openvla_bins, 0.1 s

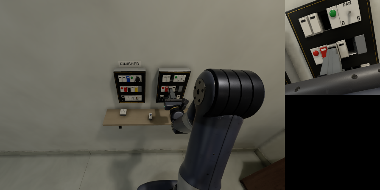R 176 -20 678, -2 -76 65, 100 -1 2, 0. Base. Camera 1459, 0 -77 -64

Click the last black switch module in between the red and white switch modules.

128 126 131 128 128 128 0 128 128 128
